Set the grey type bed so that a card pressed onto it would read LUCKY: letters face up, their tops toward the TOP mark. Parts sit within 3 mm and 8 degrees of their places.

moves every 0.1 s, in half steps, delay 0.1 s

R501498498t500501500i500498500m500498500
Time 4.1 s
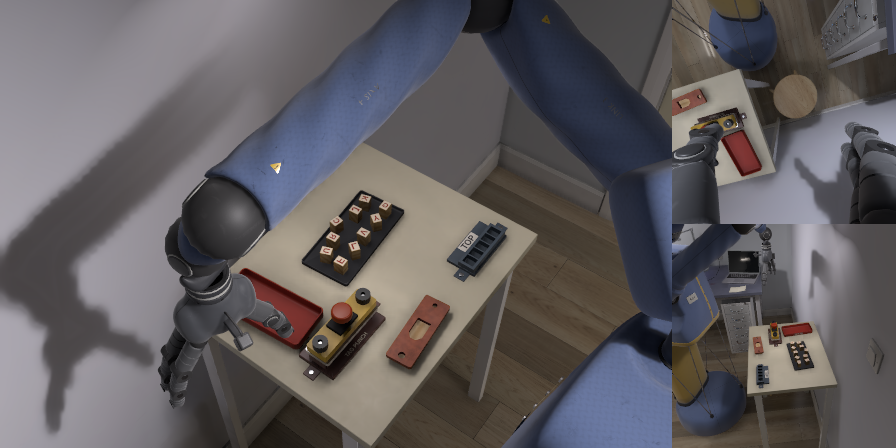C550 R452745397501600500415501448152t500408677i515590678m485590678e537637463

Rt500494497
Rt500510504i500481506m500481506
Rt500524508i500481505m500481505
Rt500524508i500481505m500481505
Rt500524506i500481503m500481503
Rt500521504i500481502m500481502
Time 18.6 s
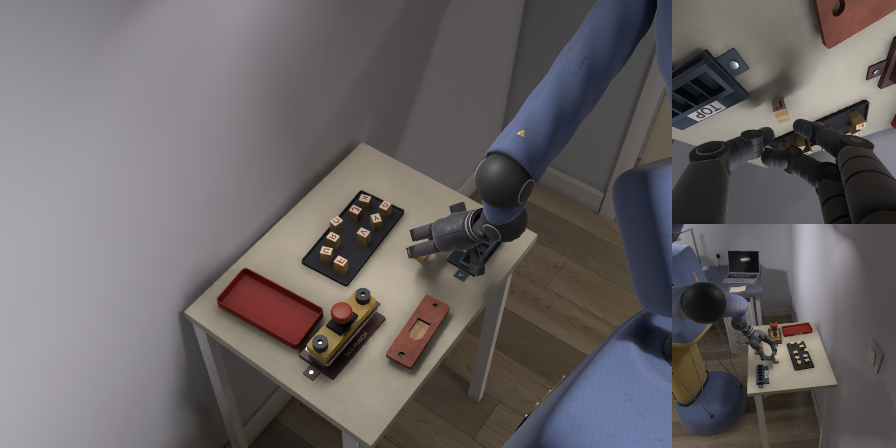C550 R534803493459579546412478459005t500476677i515521678m485485654e622672526

R499508496501502503500
R499520496
R499530497500502500500
R499532497
R499526496
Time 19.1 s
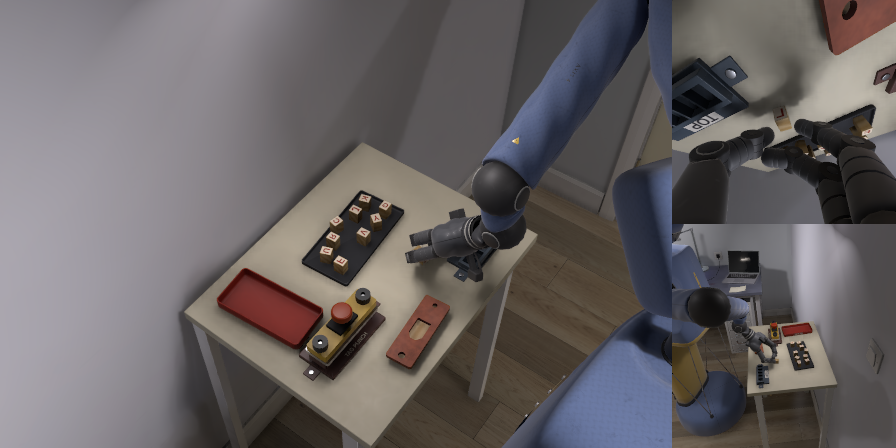C550 R534809493459579546411478460005t500476677i515523678m485485654e620676528

R499518496e513540511
Re516532510
hold
hold
hold
Rt500504501i500497501
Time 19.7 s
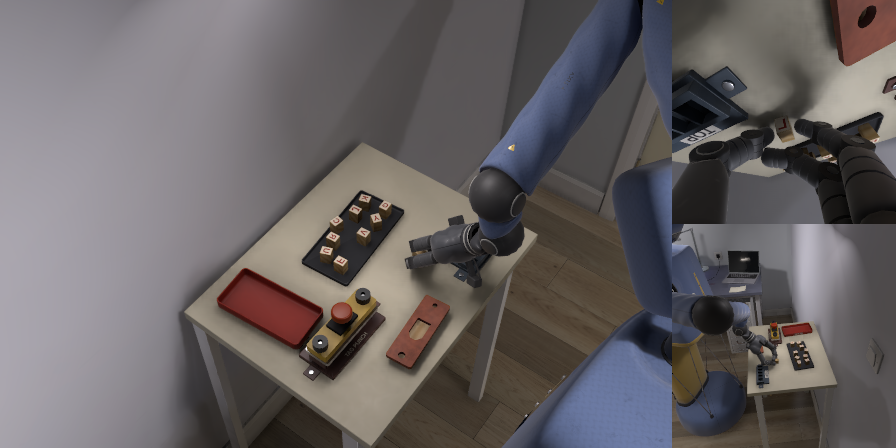C550 R534812493459579546411478460005t500476677i515523678m485485654e619683529

hold
Rt500504500
Rt500504499i500497500
Ri500497500
Ri500497500
Ri500496500
Ri500496499
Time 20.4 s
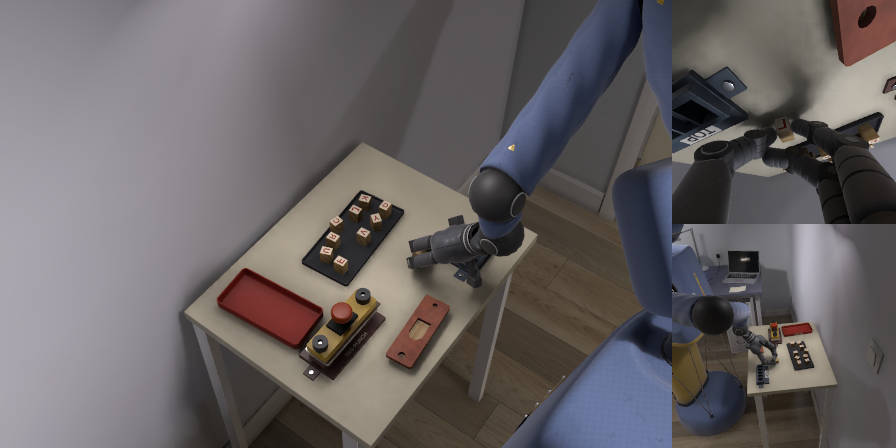C550 R534812493459579546411478460000t500479677i515518679m485486655e619683529

Ri500496499
Ri500495499
hold
hold
R499486497t500505499i500495498
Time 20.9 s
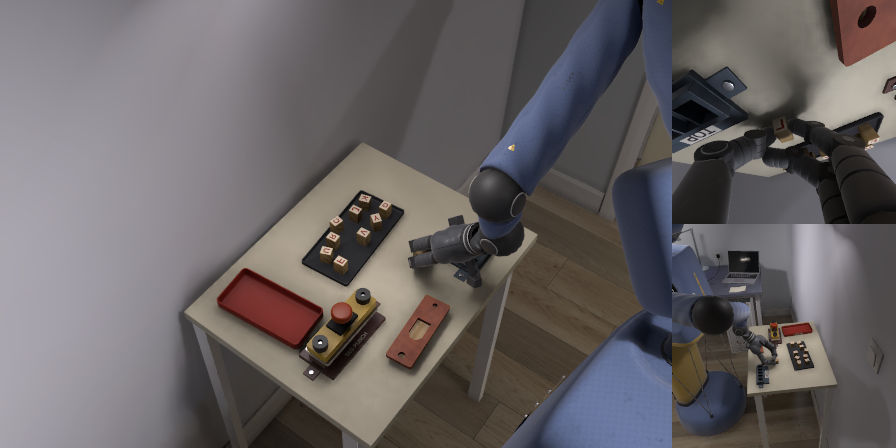C550 R534812493459579546411478460000t500479677i515514679m485486655e619683529

R499474496t500507498i500494498
R499460496t500508497
R499454497
R500462500494502498500
R500476500487504495500
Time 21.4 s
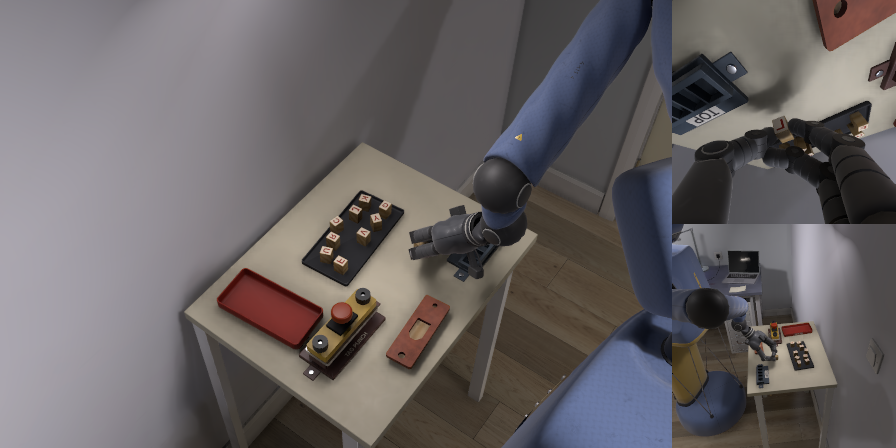C550 R534804493459579546411478460000t500480677i515514679m485486655e621676528

R499488504469506492500
R496494507452508486500
R494494511443510483500e616550508
R492494510439512481500e588584513
R494498511436514478500e553574512
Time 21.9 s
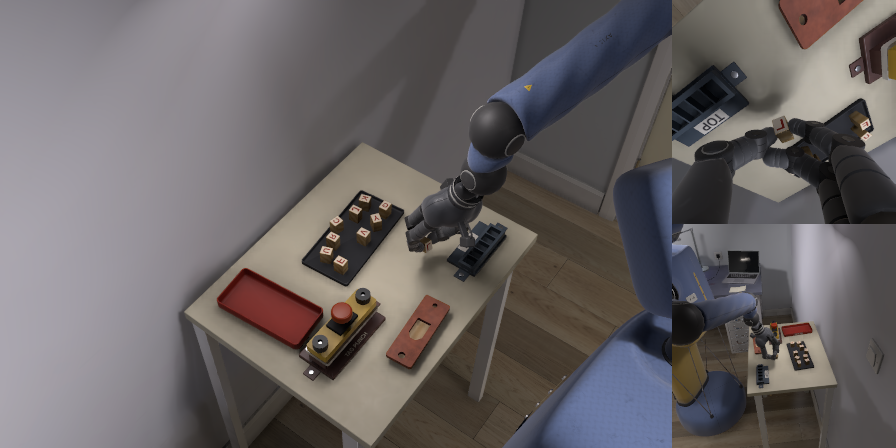C550 R533802494472595516406477476000t500480677i515514679m485487655e642678528

R495500513435516474500
R494500513434516469500
R492502512429516465500
R492504512428516463500e420532511
R494506511433514460500e400518508
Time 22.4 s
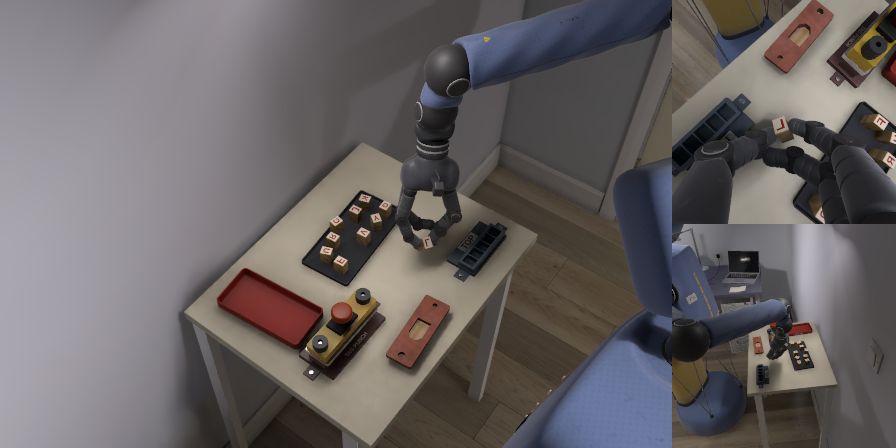C550 R533803496497591459400497500000t500480677i515514679m485487655e643691531

R495504509443512464500e382502500
R496504505455508470500e388490494
R497502503468506476500e400484489
R497500501480504485500
R498504499490502492500
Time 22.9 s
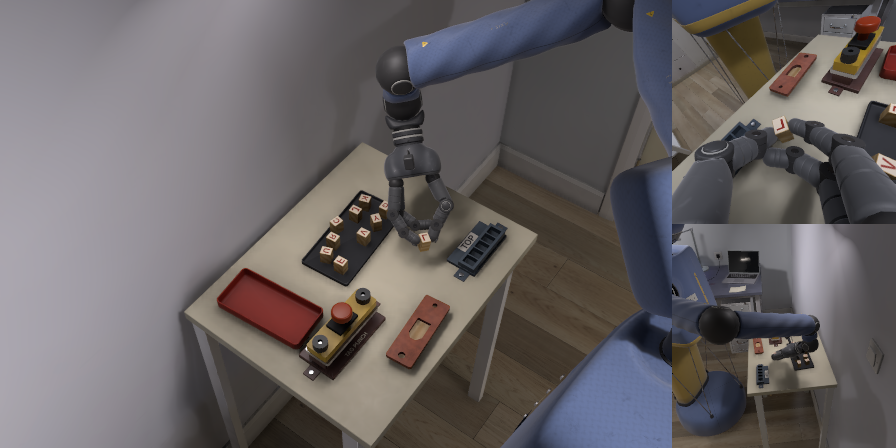C550 R532803498514564424404526504000t500480677i515514679m485487655e618691531

R501522498
R501538498501498498500
R499540497
R499534496
R501520498
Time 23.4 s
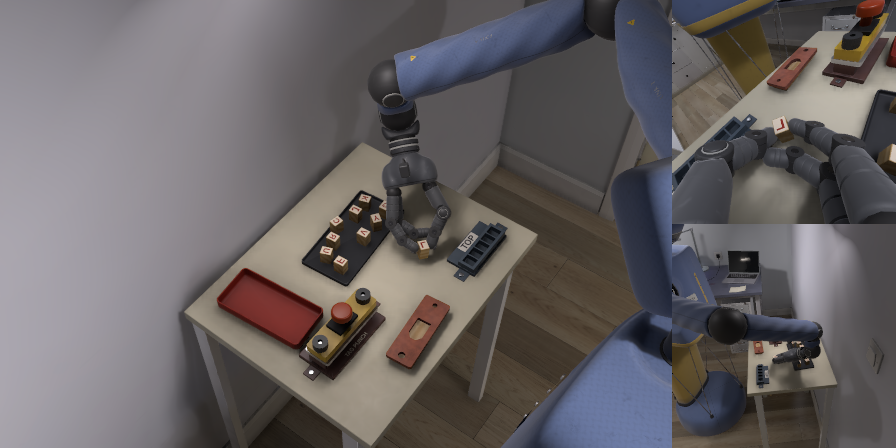C550 R532811498516561423404528503000t500480677i515514679m485487655e611695531

R501508498
hold
hold
Rt500498499i500503500
Rt500497499
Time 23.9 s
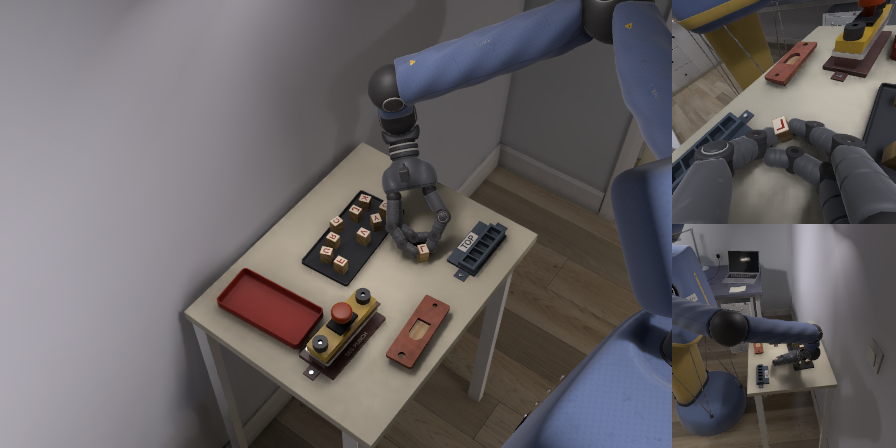C550 R532813498516562423404528503000t500480677i515514679m485487655e610697531

hold
Rt500496500i500503499
Rt500498501
hold
Ri500503500
Rt500501500i500504501
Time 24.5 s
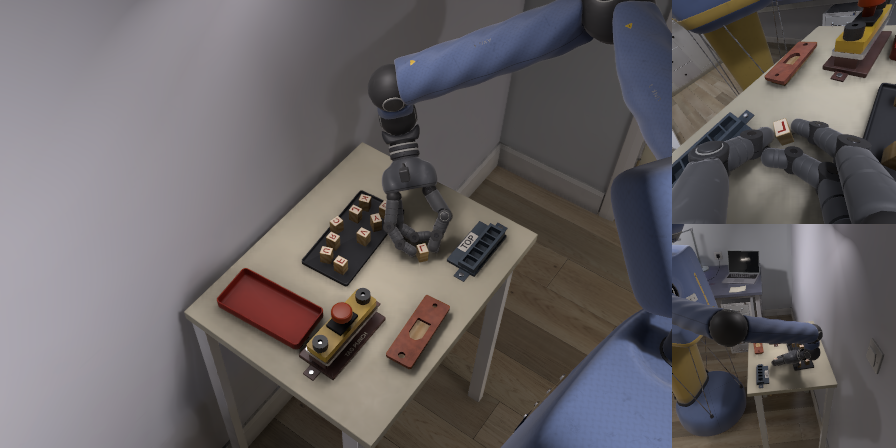C550 R532813498516562423404528503004t500475677i515519678m485485654e611697531

Ri500503500
Ri500502500
hold
Ri500501500
hold
R499486497
R499474496
R499458496
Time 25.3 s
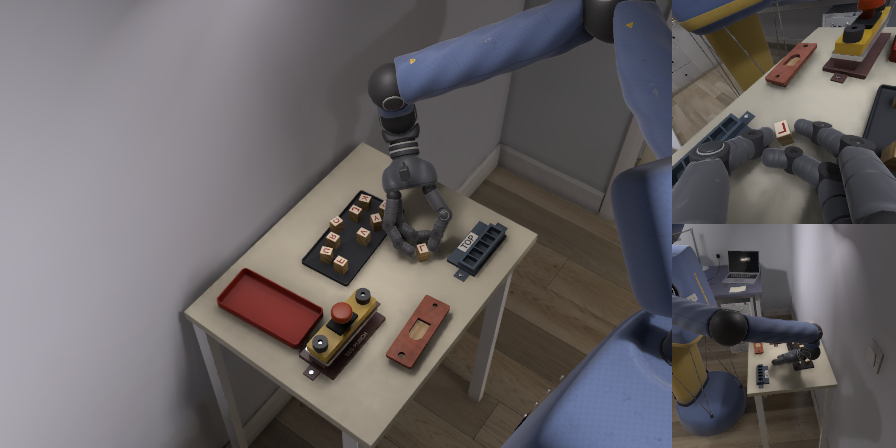C550 R532812498515562423404528503006t500476677i515523678m485485654e611697531

R501450498
R499460497e499472496
R499482496
R499492497
hold
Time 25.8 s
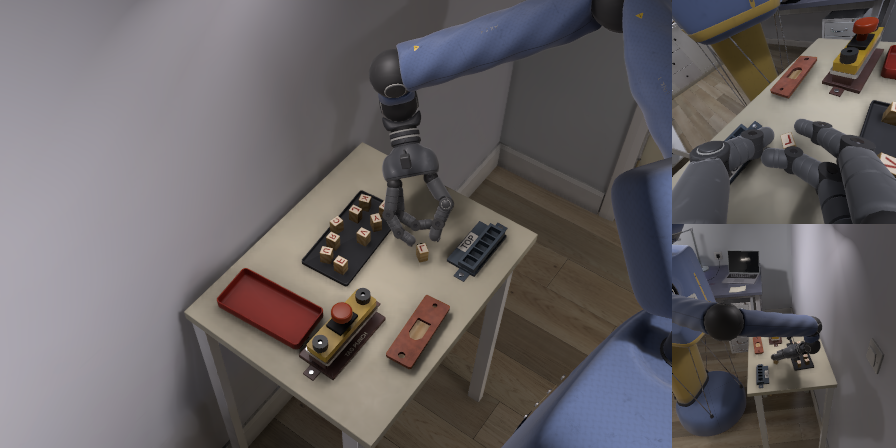C550 R532803498515562423404528504006t500476677i515523678m485485654e613691530

hold
hold
R501498496506500502500
R502496494516500503500
R502494494533498507500
R501492492547498512500
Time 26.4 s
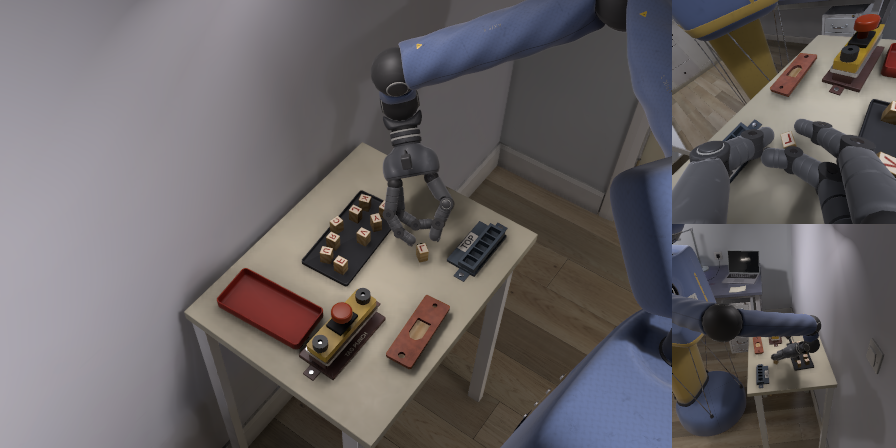C550 R532803498515566426404527505006t500476677i515523678m485485654e616690530

R501492490557498513500e561458495
R501492490561498514500e547450491
R499492489561498514500e534450488
R499494489559498514500
R501494490551498511500
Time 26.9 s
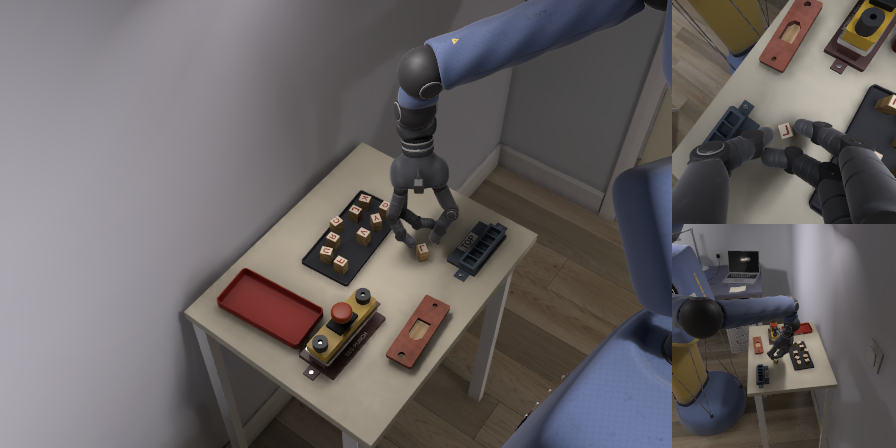C550 R532803497507594467401511512006t500476677i515523678m485485654e629679529

R501494492542498508500
R500496494528498505500
R499498496516500503500
hold
hold
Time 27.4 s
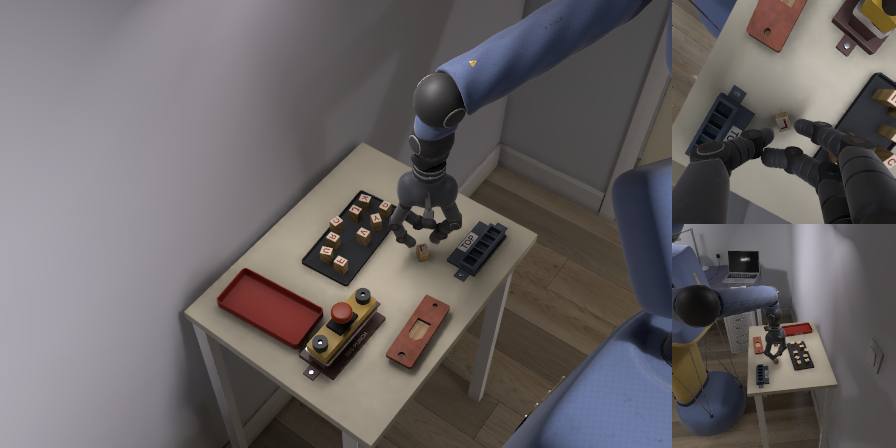C550 R533803496500600500401500512006t500476677i515523678m485485654e627672527

hold
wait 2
R501506496500498500500
R501516496
R501522498e492514504
R501524498501500498500
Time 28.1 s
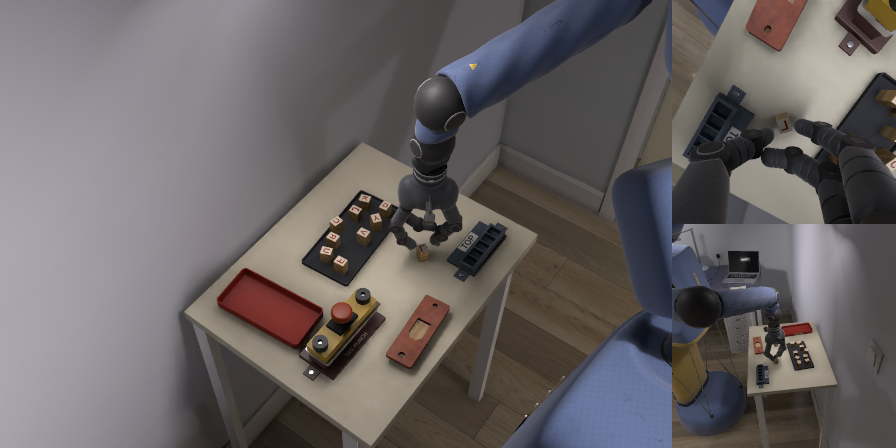C550 R533805496500600500401500512006t500476677i515523678m485485654e627673527

R501518498
R499512497
R499504497
hold
hold
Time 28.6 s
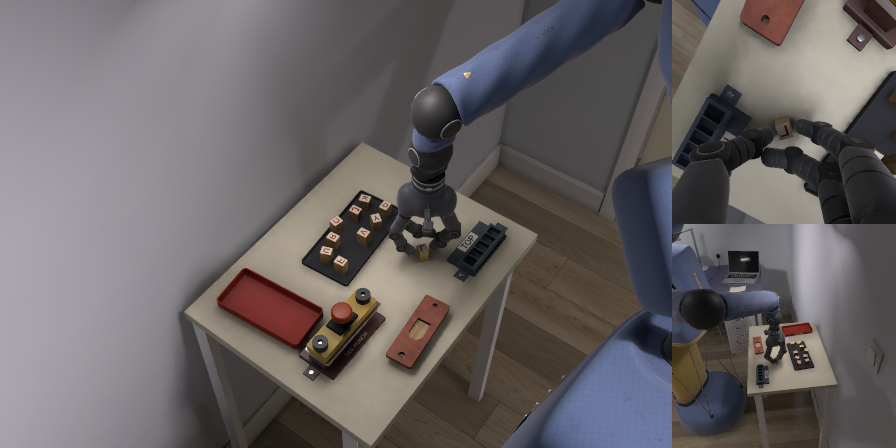C550 R533810496501600500401501512006t500476677i515523678m485485654e624676528

Rt500505500i500497501
hold
hold
Rt500504499i500497500
Ri500496500
hold
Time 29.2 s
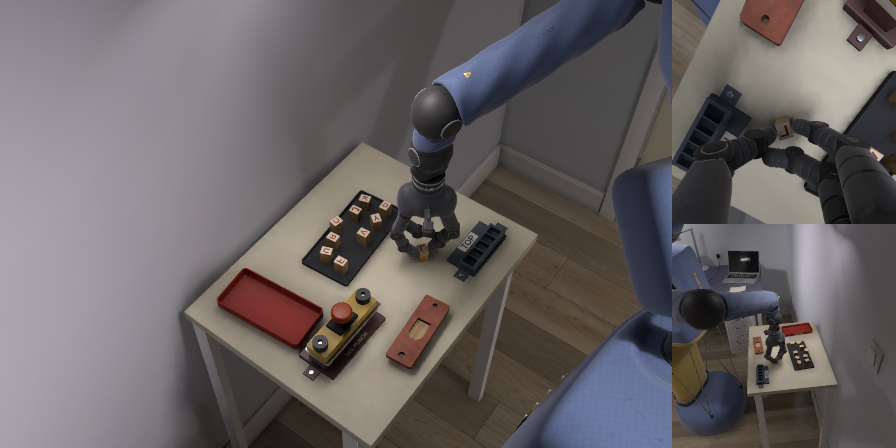C550 R533809496501600500401501512001t500479677i515519679m485486654e624676528

Ri500496499
Ri500495499
hold
Ri500496499
Ri500495499
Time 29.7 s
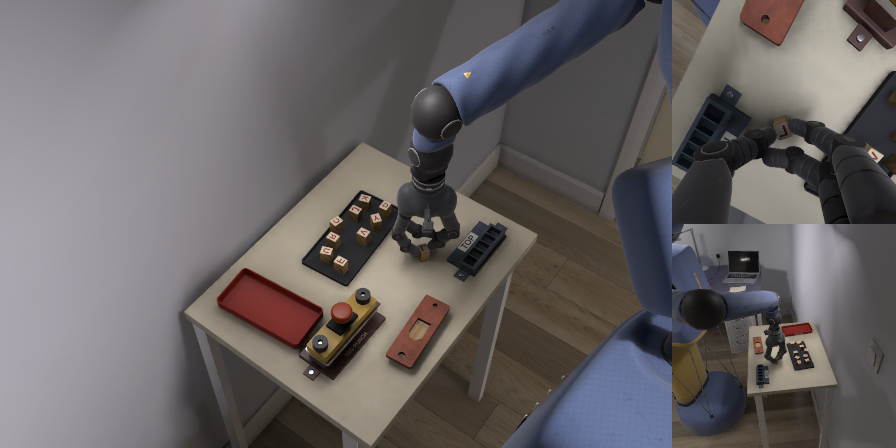C550 R533809496501600500401501512000t500479677i515515679m485486655e624676528

Ri500495498
R501496498t500505499i500494498
R501484498t500507498
R499472497
R499460497t500508497
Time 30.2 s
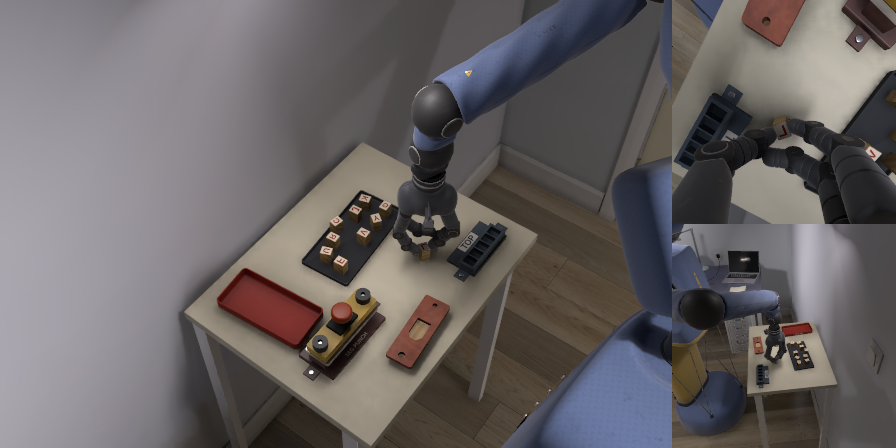C550 R533808496500600500401500512000t500479678i515513678m485486655e625675527

R501456496500498500500
R503458497500490500500e518472491
R507468498500482500500
R511476499500468500500
R516480501500452500500
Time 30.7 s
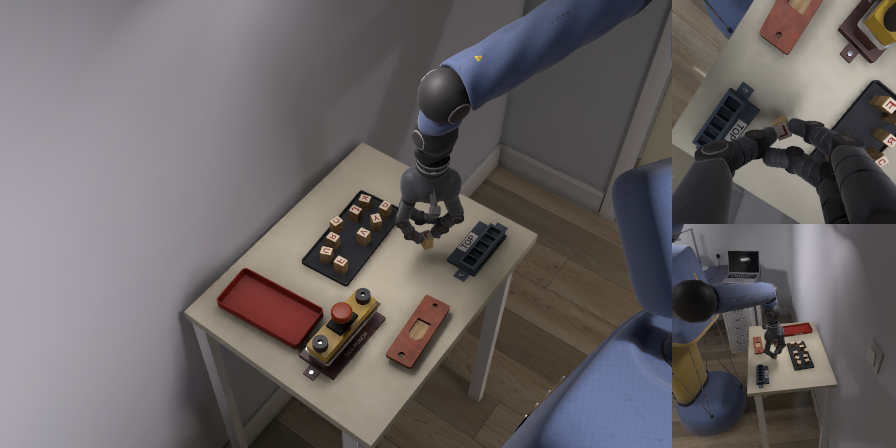C550 R534798496500600500400500502000t500480677i515514679m485486655e628668525

R522484503500436500500e527486494
R527486503500424500500e530484493
R530490504500416500500e534488495
R533494503500412500500e534492495
R532496505500408500500e534492495
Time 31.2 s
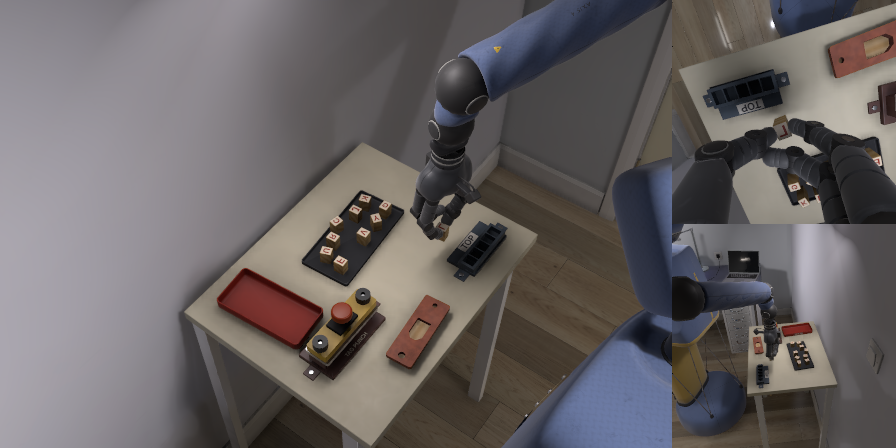C550 R541795498500600499420499439000t500480677i515514679m485486655e636664524

R530498504500408500500e534494495
R530498504502410501500e534496495
R532496505502410501500e535496495
R532496505502410501500e537496496
R533498503500408500500e535498495
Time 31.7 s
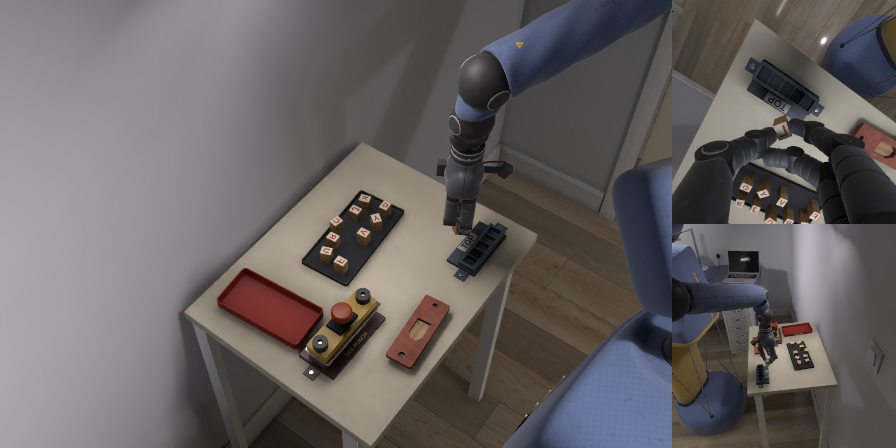C550 R550795500499600499493499400000t500480677i515514679m485486655e645661522

R533498503500408500500e536498493
R532496505502410501500e534498493
R532498505502408501500e536498493
R530498504502408501500e536498493
R532498505502408501500e539498492
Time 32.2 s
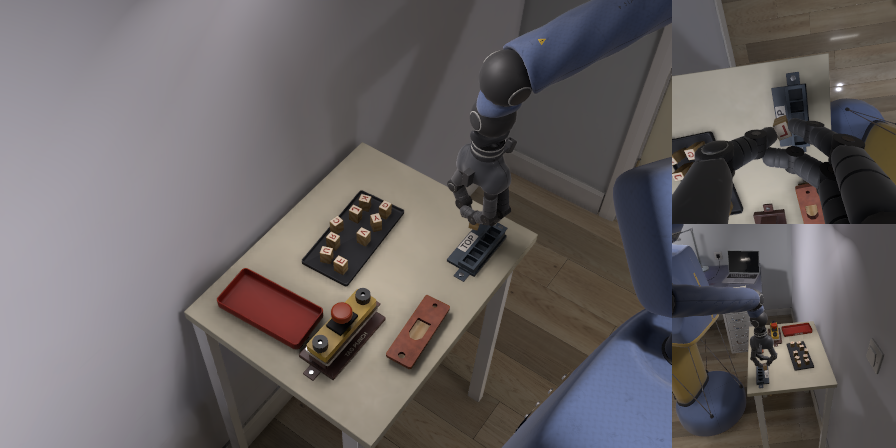C550 R560795502499600499576500435000t500480677i515514679m485487655e656660519

R532498505502410501500e549520500
R530498504502412501500e554554510
R530502504502416501500e557568513
R526502505502426501500e545542505
R521502501500436500500e530516498
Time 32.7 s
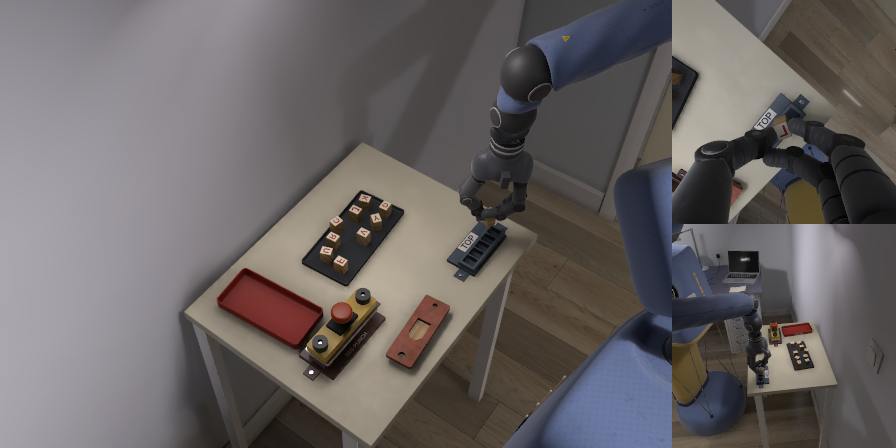C550 R567796503498600499600502502000t500480677i515514679m485487655e666668520

R517504499500446500500e525506496
R515506501502458501500
R510504501502472501500
R507504498500480500500
R503504497
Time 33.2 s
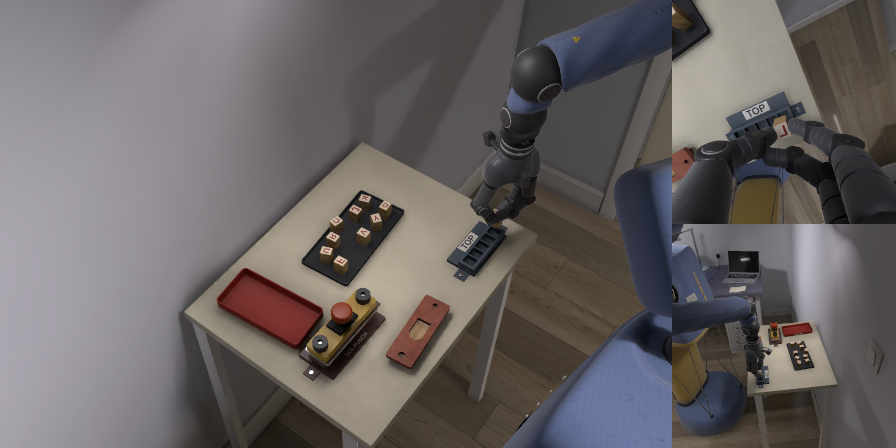C550 R571797504498600498591502541000t500480677i515514679m485487655e672670519

R501502498500496500500
R499502497
hold
hold
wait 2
R501508498503500497500
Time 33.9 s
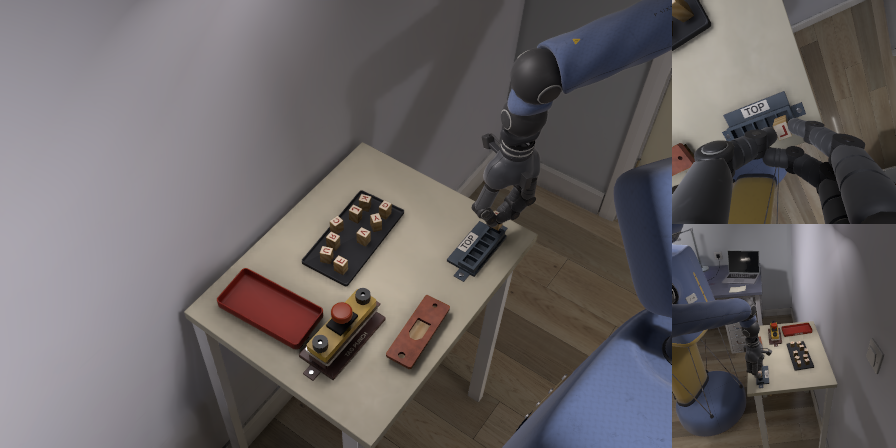C550 R572799504498600498590502544000t500480677i515514679m485487655e672671520

R501520498
R499522497503502497500
R499516497
R499512497
R499512497
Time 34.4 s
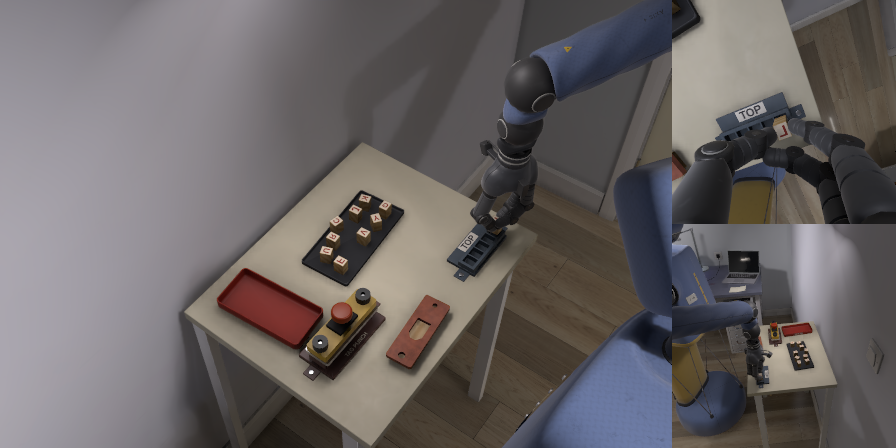C550 R572804504500600500590500544000t500480677i515514679m485487655e668673522

R499512497
R499514497
R499510497e499506502
R499504497
R499500497
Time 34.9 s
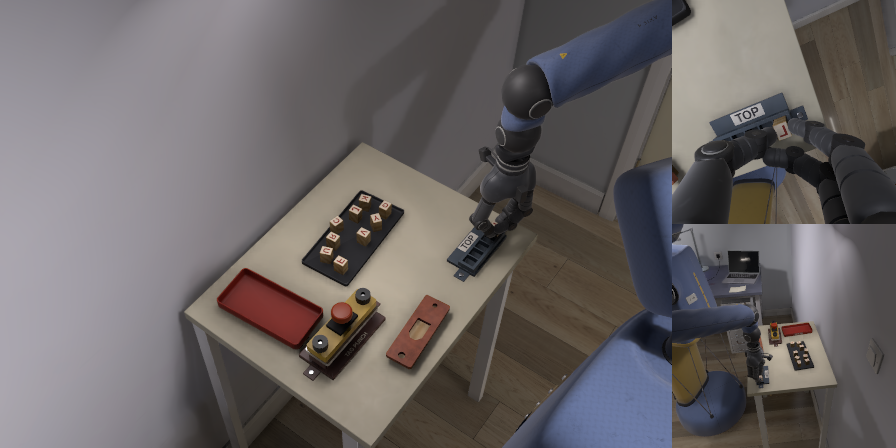C550 R572807504501600500590500544000t500480677i515514679m485487655e667675522

hold
hold
Rt500497499i500503500
hold
hold
Rt500496500i500503499
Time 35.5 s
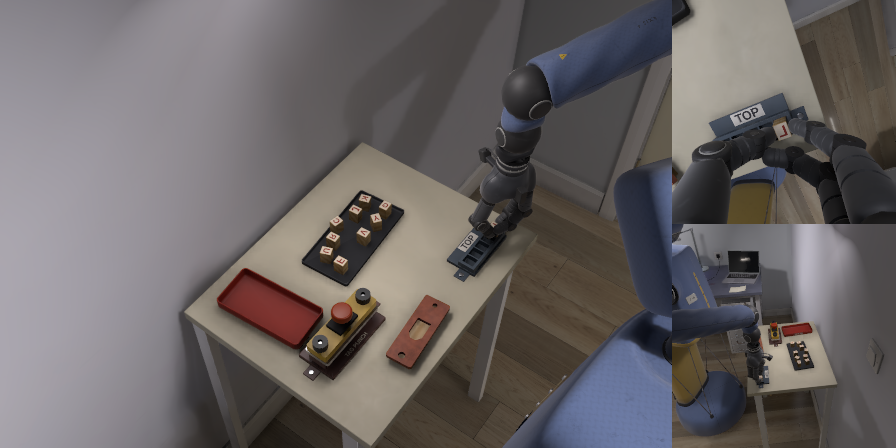C550 R572808504500600500590500544001t500478677i515516679m485486654e667674522

Rt500498501
Ri500503500
Rt500501500i500504500
hold
Ri500503500
hold
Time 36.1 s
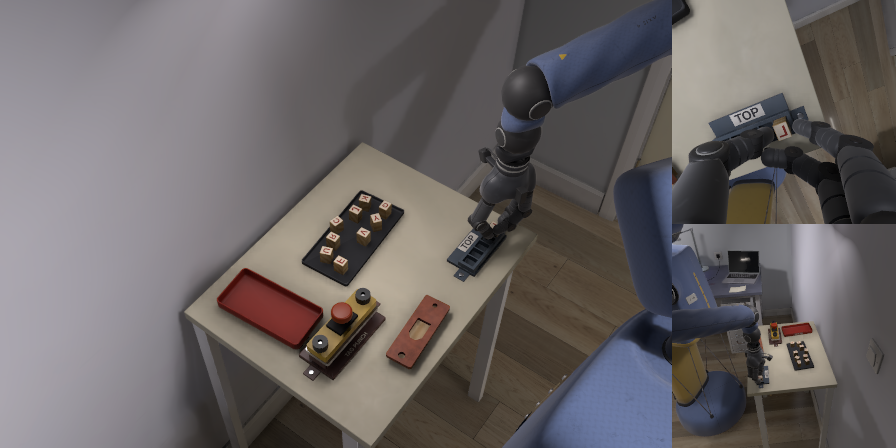C550 R572808504500600500590500544005t500475677i515521678m485485654e667675522

hold
R501488498
R499478497
R491468497500502500500
R477464494500508500500
R444470489500518500500
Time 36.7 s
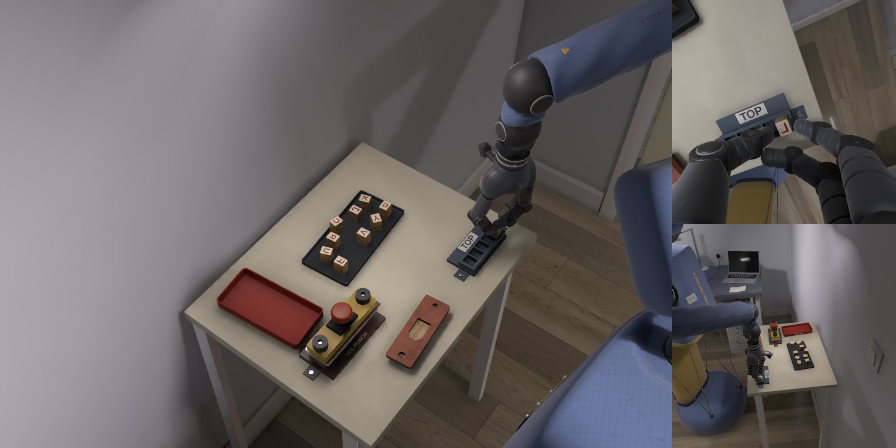C550 R570803504500600500591500542005t500476677i515522678m485485654e667673522

R410478486500528500500e407478513
R375486483500538500500e368482516
R353490477500546500500e353492515
R343494476500550500500e346502511
R343496476499550502500e351510502
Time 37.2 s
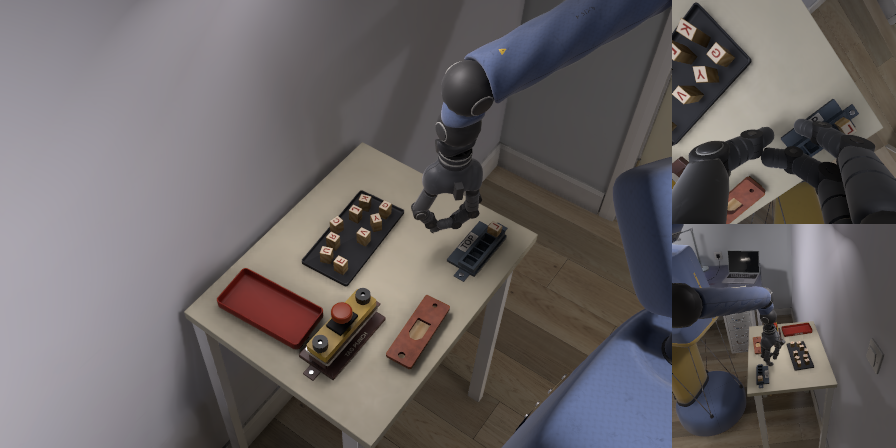C550 R540799500501600500599499511005t500476677i515522678m485485654e639667525

R343496476501550503500e356516495
R345496477501550503500e360520488
R353498479501548503500e370522483
R369500481501542503500e388524481
R396502484501534503500e411524482
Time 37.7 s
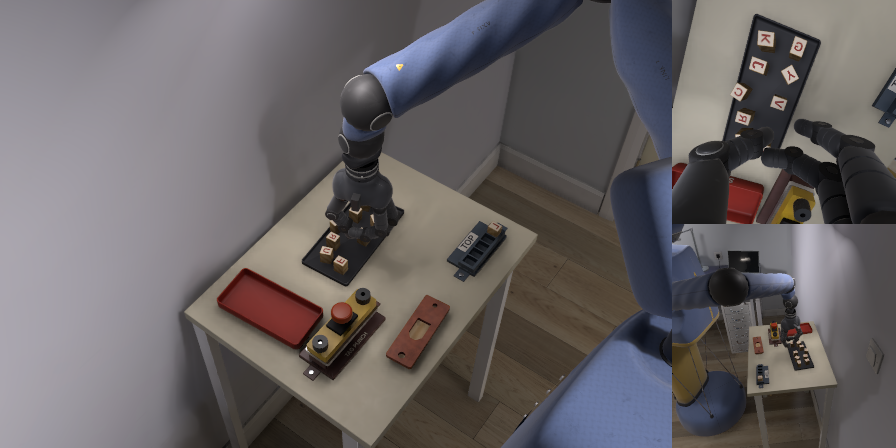C550 R499799495501600500594499466005t500476677i515522678m485485654e599670522

R424504489501526503500
R454506493501516503500
R476508496499508502500
R492506497
R498504499
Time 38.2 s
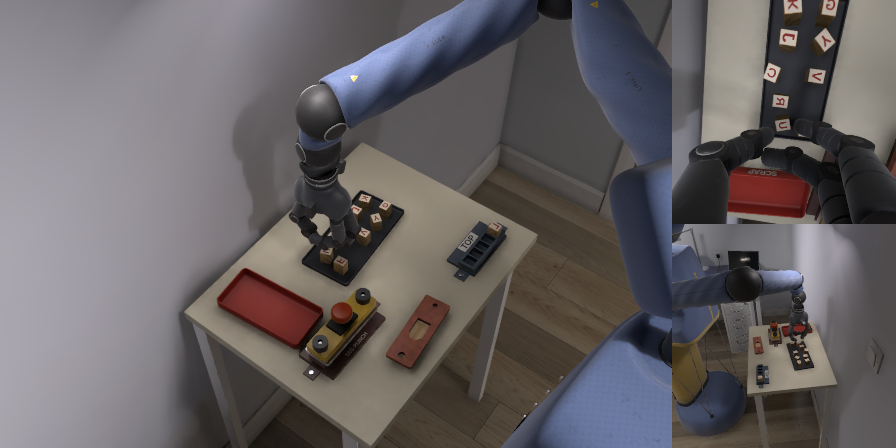C550 R484801492500600499586499450005t500476677i515522678m485485654e582675518

R501500498502500501500
hold
R499498497
hold
hold
hold
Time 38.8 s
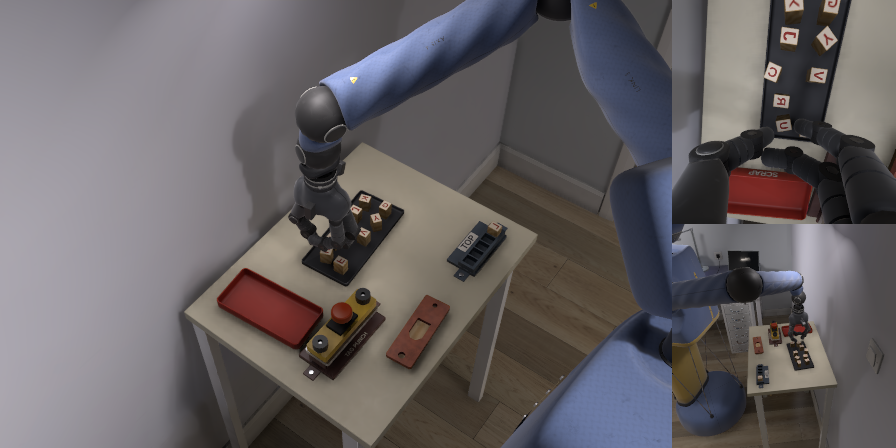C550 R484802492500600500587500450005t500476677i515522678m485485654e582675518

R501506498
R499516497
R499524497
R499526497
R501520498
R499510497
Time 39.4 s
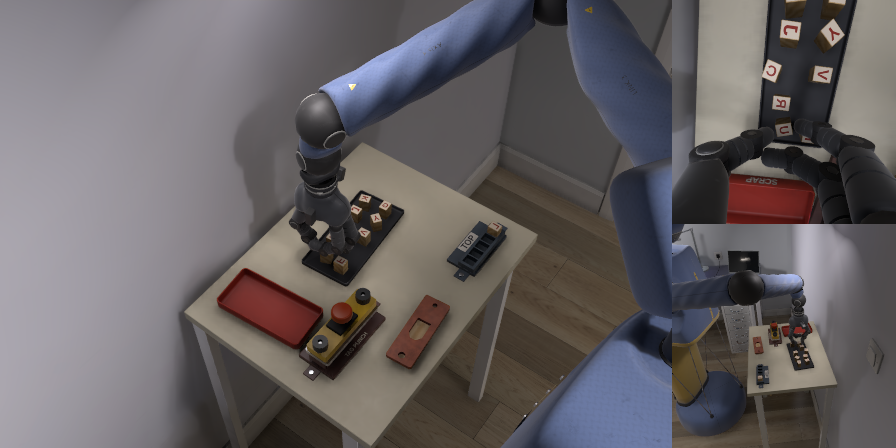C550 R484807492500600500587500450005t500476677i515522678m485485654e581678519

R499502497
hold
hold
Rt500504500i500497501
hold
Rt500504500
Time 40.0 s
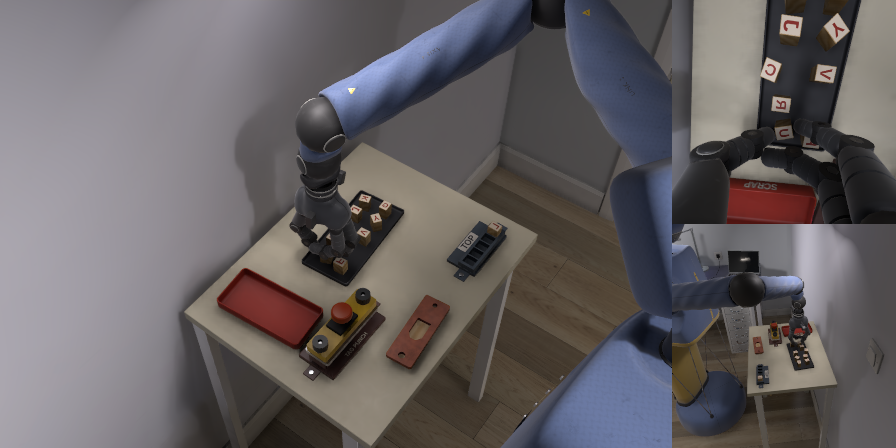C550 R484808492500600500587500450004t500477677i515521679m485485654e581680519

Ri500496500
Ri500496499
Ri500495499
Ri500495498
Rt500504498i500494498
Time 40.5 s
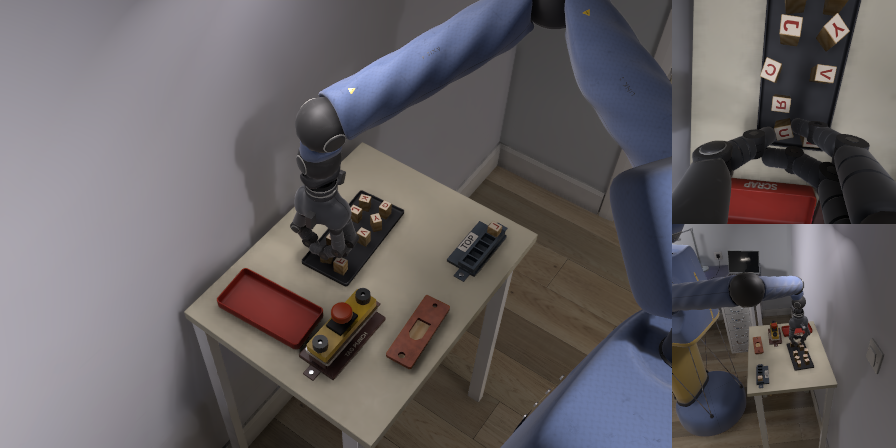C550 R484808492500600500587500450001t500478677i515518679m485486654e581680519

Rt500506498
Rt500508497
hold
hold
R501486498
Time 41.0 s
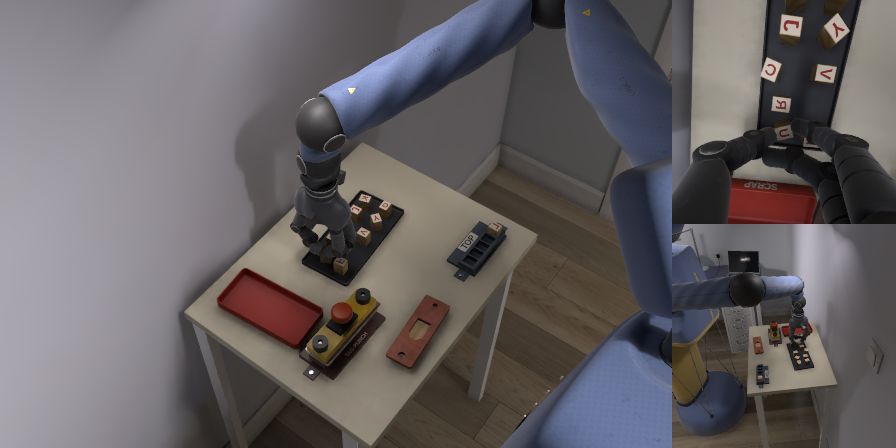C550 R484808492500600500587500450000t500479677i515517679m485486654e581680519

R501472498
R501458498
R501454496500502500500
R507460498500512500500e511478498
R515470499500522500500
